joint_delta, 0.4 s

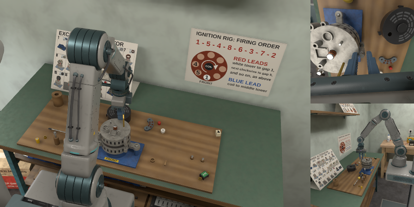R joints -5 21 -1 120 0 40 -94, 481 29 163, 0 0 -100, 99 13 0, 19. Torso joints 589. Base. Camera -416 -314 1087, 73 17 -67, 26 -96 4

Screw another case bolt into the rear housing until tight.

R500500501499499501496481 B500500500
